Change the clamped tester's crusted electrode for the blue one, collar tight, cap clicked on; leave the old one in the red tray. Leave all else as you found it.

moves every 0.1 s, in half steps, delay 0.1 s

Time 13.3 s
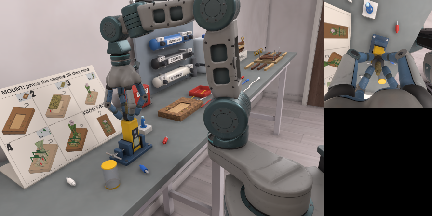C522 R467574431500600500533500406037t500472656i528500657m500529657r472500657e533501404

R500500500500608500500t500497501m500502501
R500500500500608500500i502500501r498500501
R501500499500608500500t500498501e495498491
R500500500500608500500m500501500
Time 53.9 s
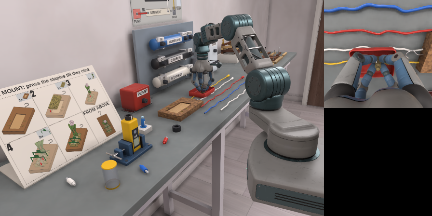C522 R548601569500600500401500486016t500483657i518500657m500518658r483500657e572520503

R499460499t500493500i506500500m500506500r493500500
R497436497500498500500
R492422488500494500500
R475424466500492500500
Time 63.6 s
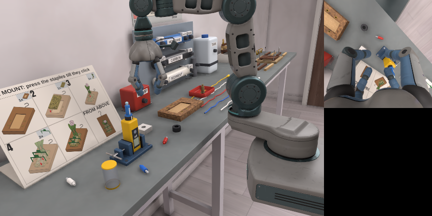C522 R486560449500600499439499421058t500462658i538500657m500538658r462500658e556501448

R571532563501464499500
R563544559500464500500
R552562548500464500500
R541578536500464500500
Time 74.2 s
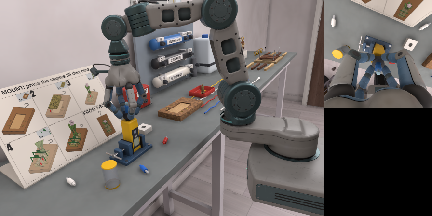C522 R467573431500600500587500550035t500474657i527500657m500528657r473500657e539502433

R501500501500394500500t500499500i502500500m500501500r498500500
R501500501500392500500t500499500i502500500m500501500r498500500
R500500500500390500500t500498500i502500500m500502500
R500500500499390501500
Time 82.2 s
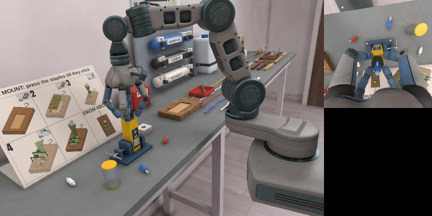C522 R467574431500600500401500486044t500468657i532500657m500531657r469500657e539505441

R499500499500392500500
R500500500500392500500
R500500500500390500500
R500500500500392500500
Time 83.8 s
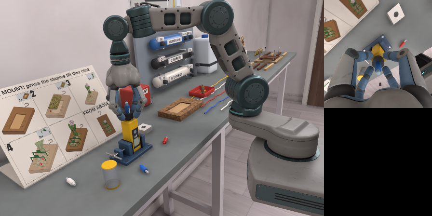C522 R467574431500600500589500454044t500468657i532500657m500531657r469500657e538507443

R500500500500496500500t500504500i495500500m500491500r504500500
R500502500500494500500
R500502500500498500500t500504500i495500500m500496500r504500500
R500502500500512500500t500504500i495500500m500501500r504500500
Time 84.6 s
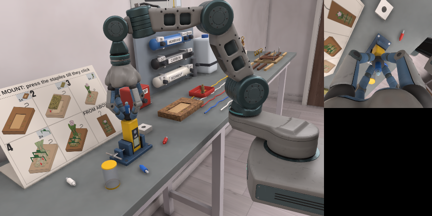C522 R467574431500600500570500428032t500475657i526500658m500527657r475500657e538507444

R500500500500610500500t500510495i481500491m500481492r517500492
R500498500500610500500t500510495m500484492r516500492
R500498500500608500500i483500492m500485493r515500493
R500498500500608500500
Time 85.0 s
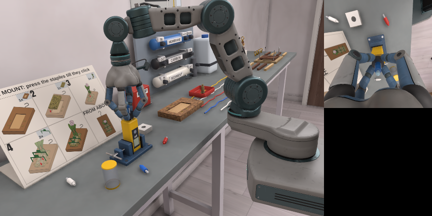C522 R467574431500600500486500401028t500476656i524500657m500523656r476500656e539506443

R500498500500610500500
R500498500500610500500e499498499
R500498500500608500500
R500498500500608500500
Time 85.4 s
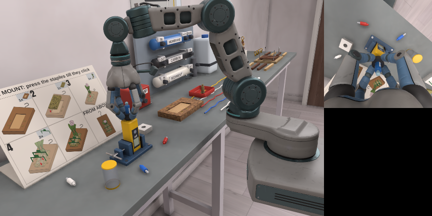C522 R467574431500600500419500441028t500476656i524500657m500523656r476500656e539505442

R500498500500610500500
R500498500500610500500
R500498500500608500500
R500498500500608500500e497500497
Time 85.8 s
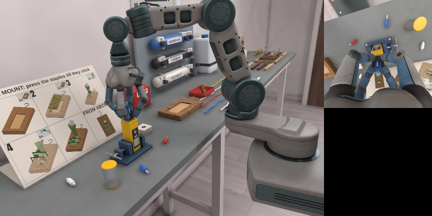C522 R467574431500600500400500508028t500476656i524500657m500523656r476500656e539505440

R500498500500610500500
R500498500500610500500
R500498500500608500500
R500498500500608500500
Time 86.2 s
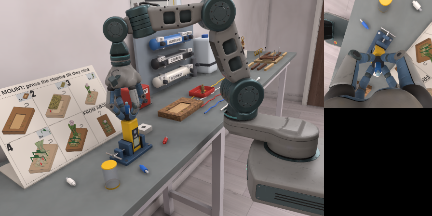C522 R467574431500600500437500578028t500476656i523500657m500524656r476500656e539504439

R500498500500608500500
R500498500500610500500t500509496i484499492m500484493r515499493
R500498500500610500500i484499492r515499493
R500498500500608500500i484498492r515498493e500498494
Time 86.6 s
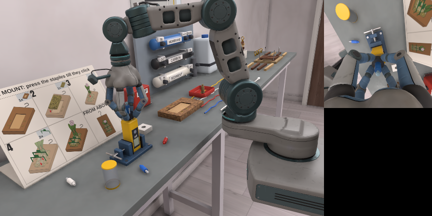C522 R467574431500600500522500598028t500476656i523500657m500523656r476500656e539503437

R500498500500608500500i484498492r515498493
R500498500501602501500t500507498i488499495m500488495r511499495
R500498500501570501500t500502499i496500498m500496498r504500498
R500498500500532500500t500499500i501500500m500501500r499500500
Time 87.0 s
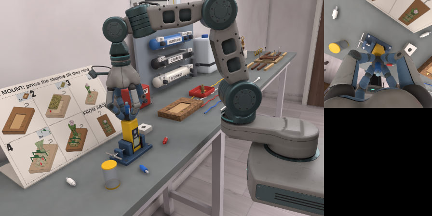C522 R467574431500600500583500556028t500476656i524500657m500524657r476500656e539503435

R500498500500504500500t500497500i503500500m500503500r497500500
R500498500500486500500t500496500i504500500m500504500r496500500
R500498500500448500500
R500500500500412500500i503500500m500503500
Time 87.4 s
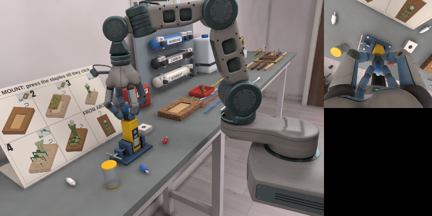C522 R467574431500600500582500558036t500472657i527500657m500527657r473500657e539503434

R500500500500394500500t500498500i503500500m500503500r498500500
R500500500500392500500r498500500
R500500500500392500500t500498501r498500501
R500500500500392500500r498500501
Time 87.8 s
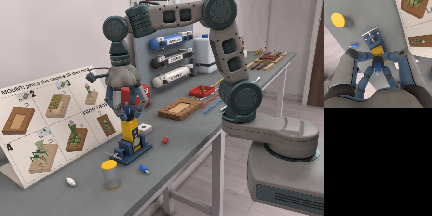C522 R467574431500600500519500598041t500470657i530500657m500530657r470500657e539503436

R500500500500390500500m500501501
R500500500500390500500i501500500e496506517
R501500501500392500500
R501500501499392499500
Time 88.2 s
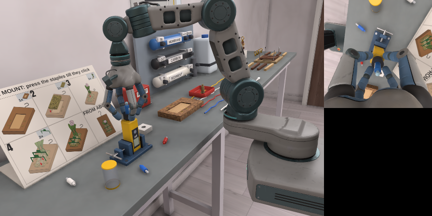C522 R467574431500600500442500581044t500469658i531500657m500532658r469500658e539504439

R500498500499390499500
R500500500500392500500
R500500500500392500500
R500500500500392500500
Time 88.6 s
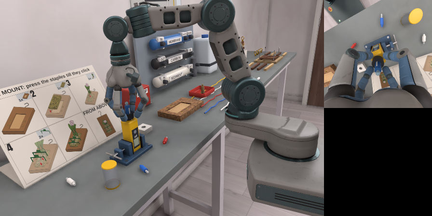C522 R467574431500600500401500515044t500469658i532500657m500532658r469500658e539505441

R500500500500390500500
R500500500500392500500
R500500500500392500500
R500500500500392500500
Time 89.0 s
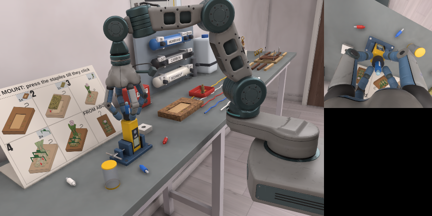C522 R467574431500600500421500439044t500469658i532500657m500532658r469500658e538506442

R500498500500392500500
R500498500500390500500
R500500500500390500500
R500500500500392500500
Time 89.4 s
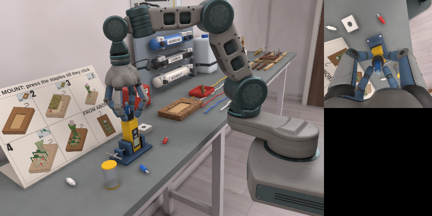C522 R467574431500600500490500401044t500469658i532500657m500532658r469500658e538506443

R501500499500392500500
R500500500500392500500
R500500500500392500500
R500500500499398501500
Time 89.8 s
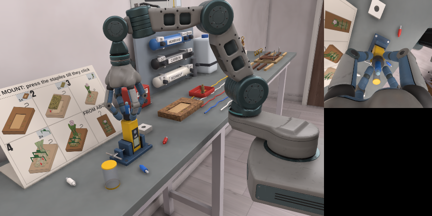C522 R467574431501600500565500424044t500469658i532500657m500532658r469500658e538507443

R500500500499432501500
R501498501500472500500
hold
hold
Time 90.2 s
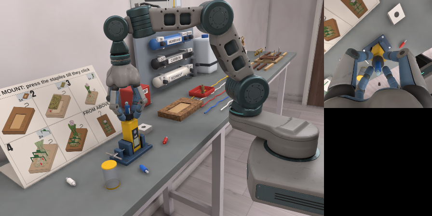C522 R467574432500600500590500456044t500469658i532500657m500532658r469500658e538507444

hold
R500502500500496500500t500505500i496500500m500494500r505500500
R500502500500492500500
R500502500500498500500t500505500i496500501m500494500r505500500
R500502500500514500500t500505500i491500501m500494500r505500500
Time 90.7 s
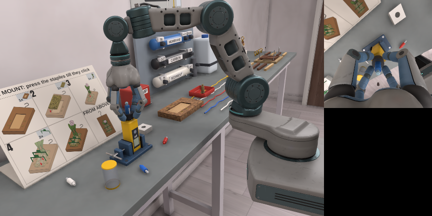C522 R467574431500600500591500458038t500472658i530500657m500529658r471500658e538507444

R500502500500548500500t500505500i495500500m500494500r505500500
R500502500501582501500t500500499m500499500r505500500e501502501
R500500500501600501500t500505497i493500496m500492496r506500497
R500500500500604500500t500512494i482500491m500482491r516500492
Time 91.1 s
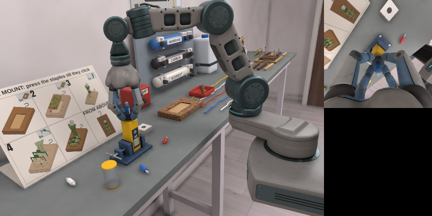C522 R467574431500600500573500431030t500475658i525500658m500525659r476500658e538507444

R500500500500604500500t500518492i474500486m500473485r525500486
R500498500500602500500t500518491i473500485m500472484r526500485
R500498500500602500500t500517492
R500498500500604500500m500473485
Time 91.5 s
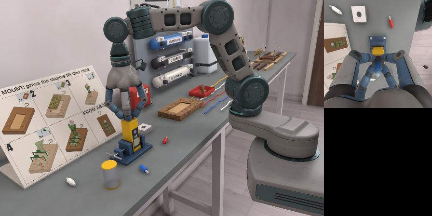C522 R467575431500600500505500400027t500477657i523500657m500523657r477500657e538507443

R500498500500604500500r525500486
R500498500500602500500
R500498500500602500500
R500498500500602500500
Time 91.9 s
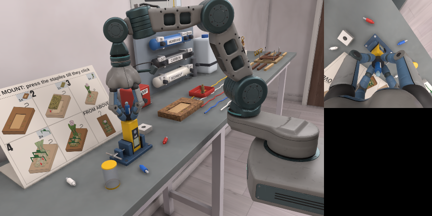C522 R467575431500600500434500425027t500477657i523500657m500523657r477500657e538506442

R500498500500604500500
R500498500500604500500
R500498500500602500500
R500498500500602500500
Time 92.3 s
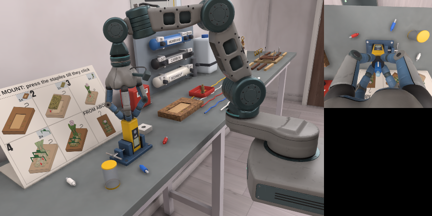C522 R467575432500600500400500491027t500477657i523500657m500523657r477500657e538505441

R500498500500604500500
R500498500500604500500e500500497
R500498500500602500500
R500498500500602500500
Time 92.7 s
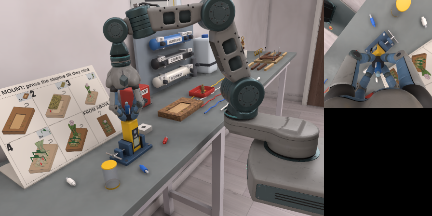C522 R467575432500600500416500555027t500477657i523500657m500523657r477500657e539504440

R499498499500604500500
R499496499500602500500
R500496500500596500500
R500498500501590501500
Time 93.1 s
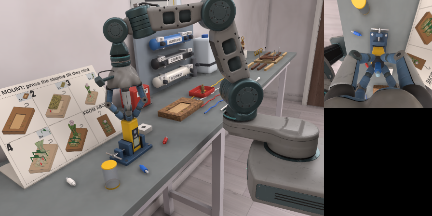C522 R467575431500600499486501599027t500477657i523500657m500523657r477500657e539504438

R500496500501582501500
R500496500500574500500t500515494i476500488m500475487r523500488e499500499
R500496500500562500500t500517492i474500486m500473484r526500485
R500496500500548500500
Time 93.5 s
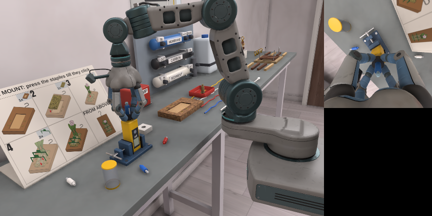C522 R467575431500600500539500592027t500477657i523500657m500523657r477500657e539503436

R499496499500530500500m500473485
hold
hold
hold
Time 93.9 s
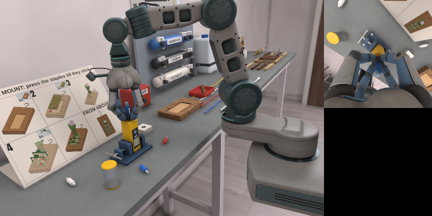C522 R467575431500600500563500578027t500477657i523500657m500523657r477500657e539503436

R500496500500500500500t500509496i487500494m500485493r514500493
R500496500500496500500t500499500i499500500m500499500r499500500
R500494500t500498500i502500500m500502500r498500500
R500488500t500496500i504500500m500504500r497500500
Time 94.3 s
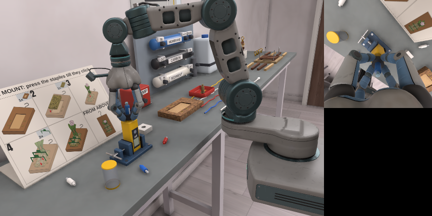C522 R467575431500600500561500579029t500476657i524500657m500524658r476500657e539503436

R501476499t500493500i508500500m500508499r493500500
R501460499500498500500t500493500i508500500m500508499r493500500
R500440500500488500500i505500500m500505500r495500500
R499426496500476500500t500495500i505500500m500505500r495500500
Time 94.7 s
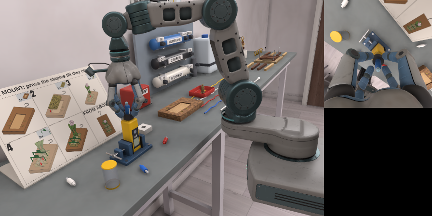C522 R467570431500600500561500580043t500469657i531500658m500531657r469500658e539503436

R494432476500470500500t500491500i509500500m500509500r491500500
R488448451501470499500e475508485
R481472420500470497500e466510472
R476492400499470499500e461512457
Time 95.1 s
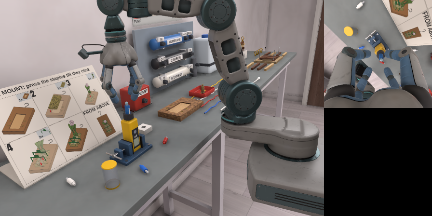C522 R466556426499600500544500590060t500460657i539500658m500539658r461500658e537503434

R472504387500468500500
R474510388500470500500
R477528404500470500500
R481552417500470500500
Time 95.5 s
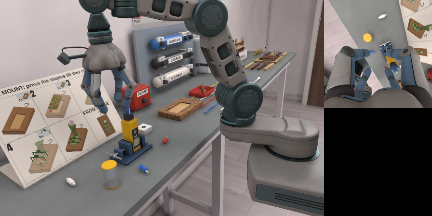C522 R461555404500600500523500597064t500459657i541500658m500542657r459500658e528506423

R485580443500470500500
R492598464499470501500
R497598481499470501500
R499588490499472501500
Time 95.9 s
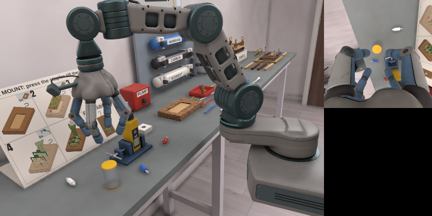C522 R457571391501600500501500600064t500459657i541500658m500542657r459500658e524509417

R499564499499482501500
R500538503
R501516501
hold
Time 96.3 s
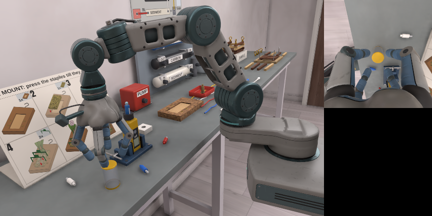C522 R457585389500600500487500599064t500459657i541500658m500542657r459500658e523510417

hold
hold
hold
R500512503
R500528503
